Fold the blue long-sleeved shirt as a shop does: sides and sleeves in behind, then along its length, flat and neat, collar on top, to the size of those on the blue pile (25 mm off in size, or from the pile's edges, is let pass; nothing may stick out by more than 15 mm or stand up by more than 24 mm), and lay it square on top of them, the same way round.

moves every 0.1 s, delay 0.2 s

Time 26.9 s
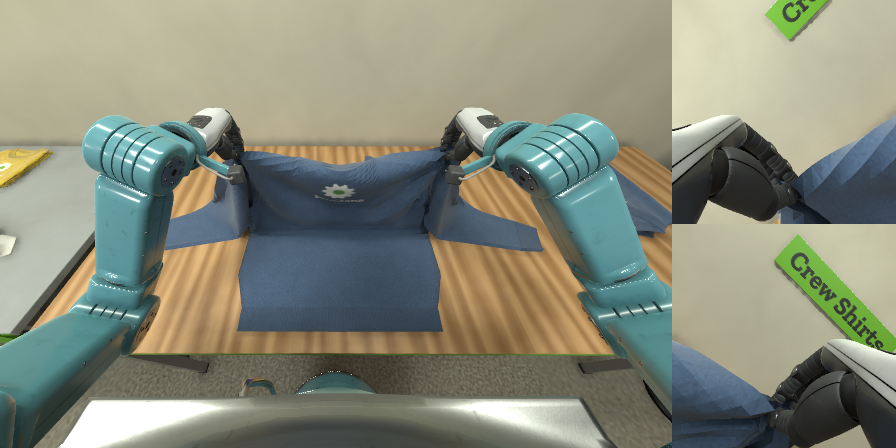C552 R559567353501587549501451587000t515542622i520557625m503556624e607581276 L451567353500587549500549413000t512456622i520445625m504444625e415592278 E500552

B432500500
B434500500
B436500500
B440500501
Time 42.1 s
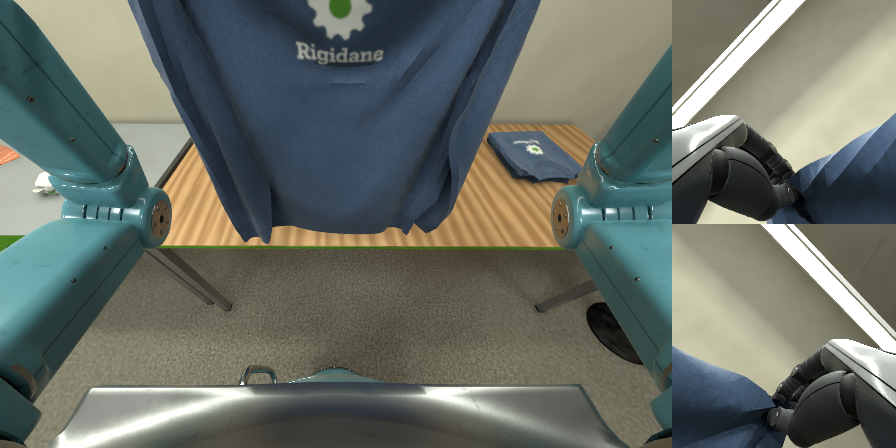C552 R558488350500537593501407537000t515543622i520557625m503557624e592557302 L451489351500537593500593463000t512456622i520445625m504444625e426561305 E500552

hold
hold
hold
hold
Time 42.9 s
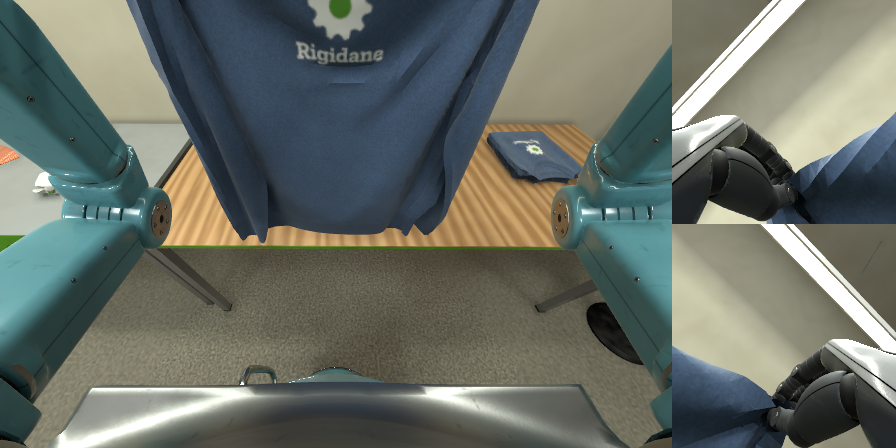C552 R558488350500537593501407537000t515543622i520557625m503557624e592557302 L451489351500537593500593463000t512456622i520445625m504444625e426561305 E500552

hold
hold
hold
hold
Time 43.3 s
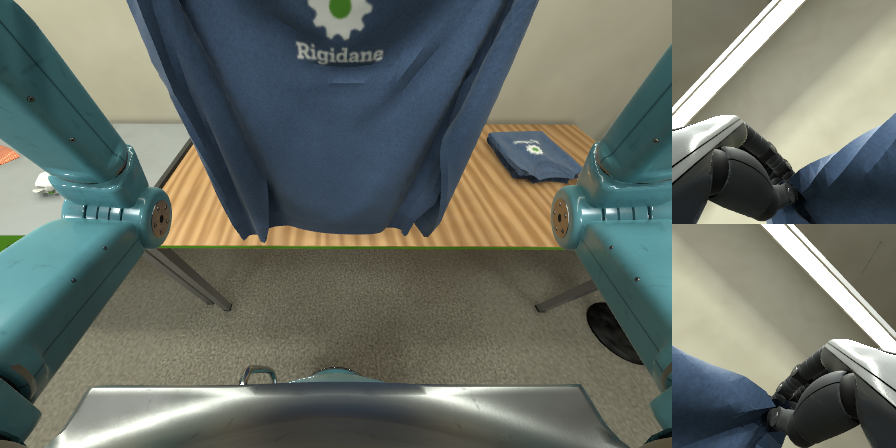C552 R558488350500537593501407537000t515543622i520557625m503557624e592557302 L451489351500537593500593463000t512456622i520445625m504444625e426561305 E500552

hold
hold
hold
hold
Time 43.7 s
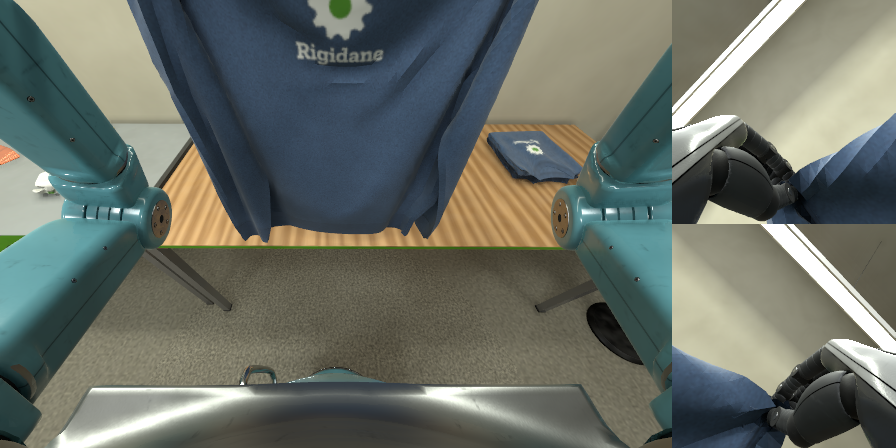C552 R558488350500537593501407537000t515543622i520557625m503557624e592557302 L451489351500537593500593463000t512456622i520445625m504444625e426561305 E500552

hold
hold
hold
hold
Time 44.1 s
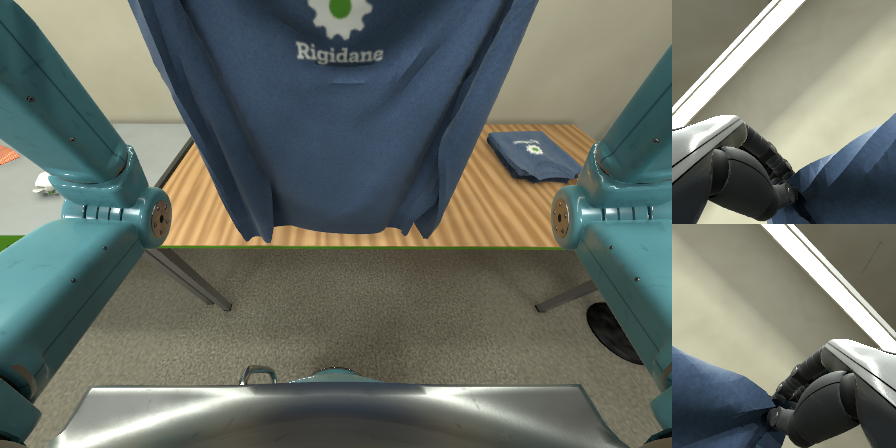C552 R558488350500537593501407537000t515543622i520557625m503557624e592557302 L451489351500537593500593463000t512456622i520445625m504444625e426561305 E500552

hold
hold
hold
hold
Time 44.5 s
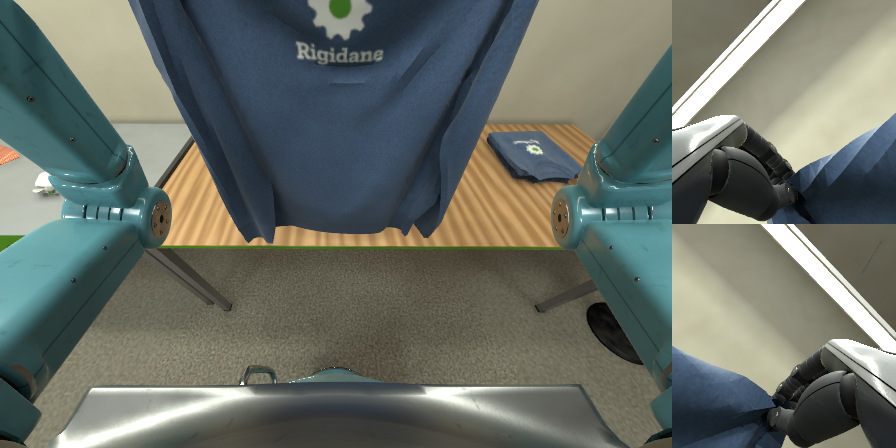C552 R558488350500537593501407537000t515543622i520557625m503557624e592557302 L451489351500537593500593463000t512456622i520445625m504444625e426561305 E500552

hold
hold
hold
hold
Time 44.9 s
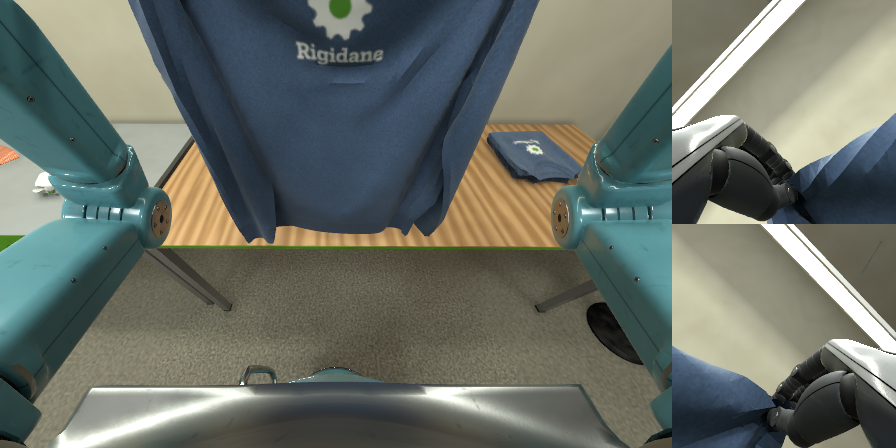C552 R558488350500537593501407537000t515543622i520557625m503557624e592557302 L451489351500537593500593463000t512456622i520445625m504444625e426561305 E500552

hold
hold
hold
hold
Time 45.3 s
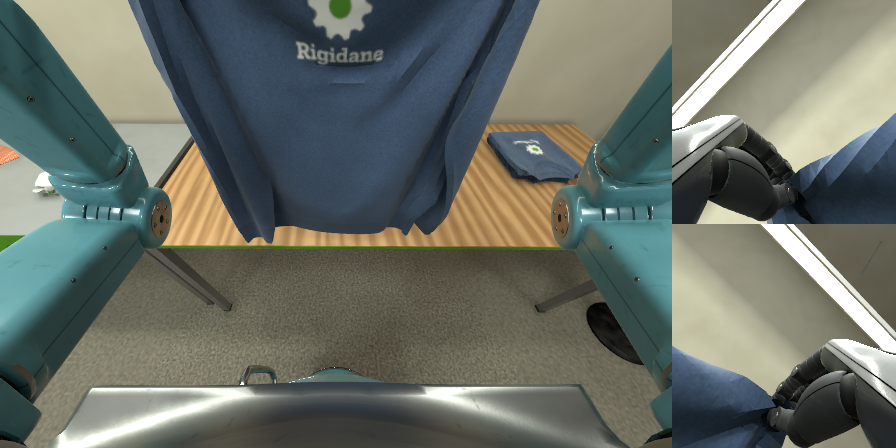C552 R558488350500537593501407537000t515543622i520557625m503557624e592557302 L451489351500537593500593463000t512456622i520445625m504444625e426561305 E500552

hold
hold
hold
hold
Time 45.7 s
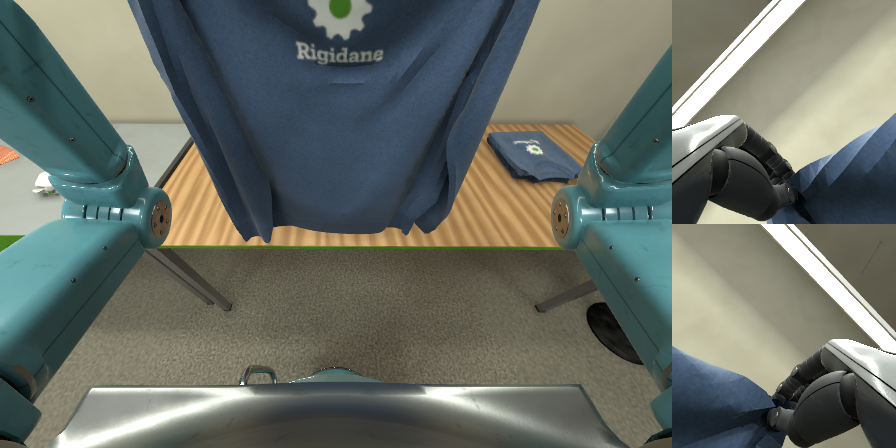C552 R558488350500537593501407537000t515543622i520557625m503557624e592557302 L451489351500537593500593463000t512456622i520445625m504444625e426561305 E500552

hold
hold
hold
hold
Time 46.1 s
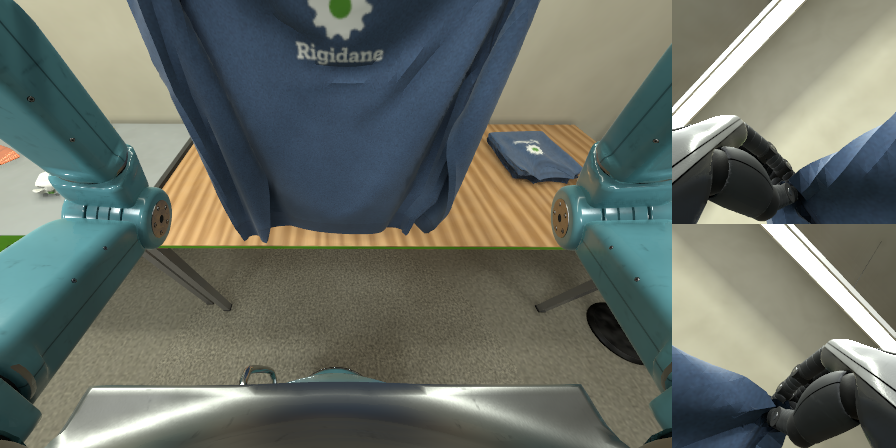C552 R558488350500537593501407537000t515543622i520557625m503557624e592557302 L451489351500537593500593463000t512456622i520445625m504444625e426561305 E500552

hold
hold
hold
hold
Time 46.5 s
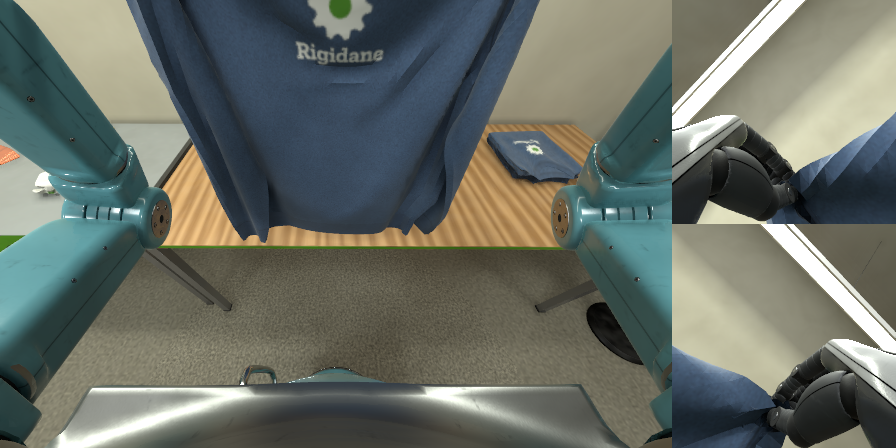C552 R558488350500537593501407537000t515543622i520557625m503557624e592557302 L451489351500537593500593463000t512456622i520445625m504444625e426561305 E500552

hold
hold
hold
hold
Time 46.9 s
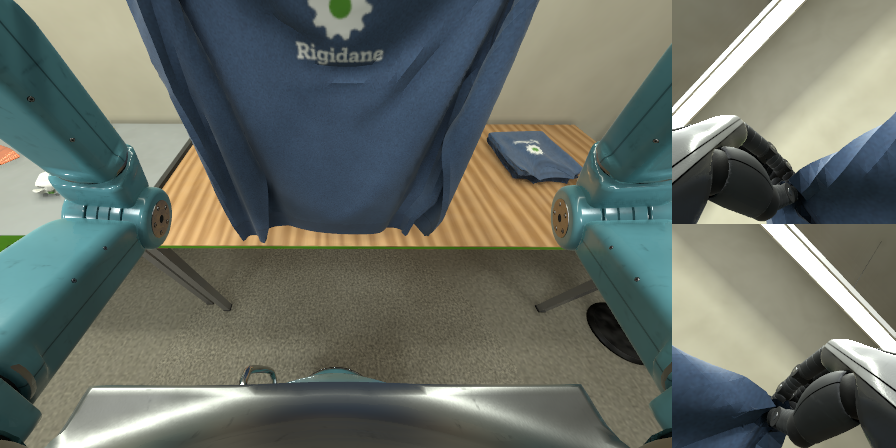C552 R558488350500537593501407537000t515543622i520557625m503557624e592557302 L451489351500537593500593463000t512456622i520445625m504444625e426561305 E500552

hold
hold
hold
hold
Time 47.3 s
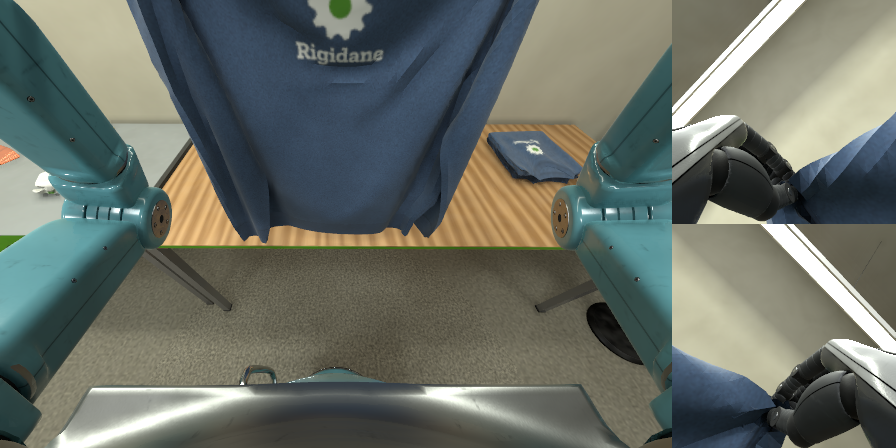C552 R558488350500537593501407537000t515543622i520557625m503557624e592557302 L451489351500537593500593463000t512456622i520445625m504444625e426561305 E500552

hold
hold
hold
hold
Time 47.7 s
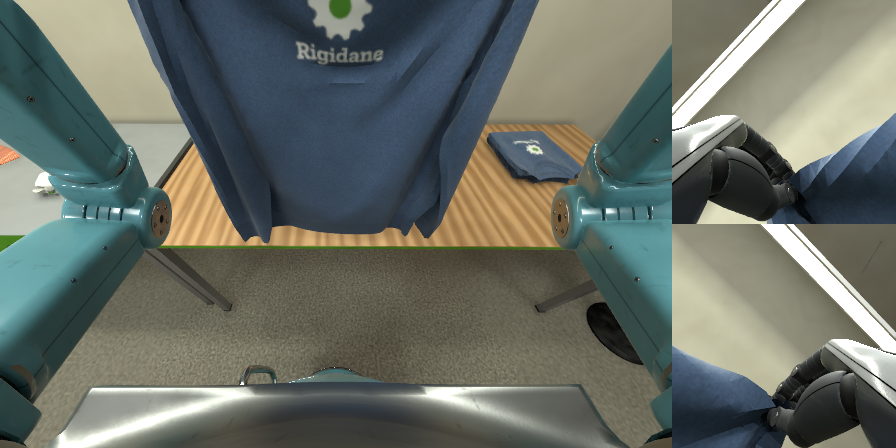C552 R558488350500537593501407537000t515543622i520557625m503557624e592557302 L451489351500537593500593463000t512456622i520445625m504444625e426561305 E500552

hold
hold
hold
hold
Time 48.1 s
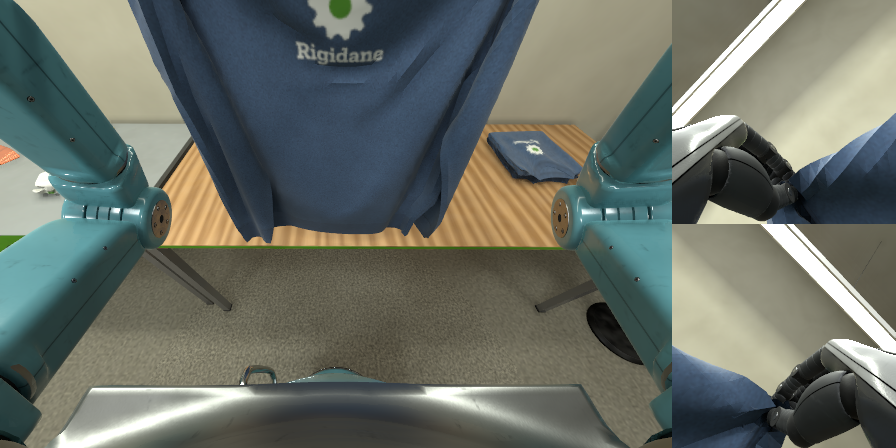C552 R558488350500537593501407537000t515543622i520557625m503557624e592557302 L451489351500537593500593463000t512456622i520445625m504444625e426561305 E500552

hold
hold
hold
hold
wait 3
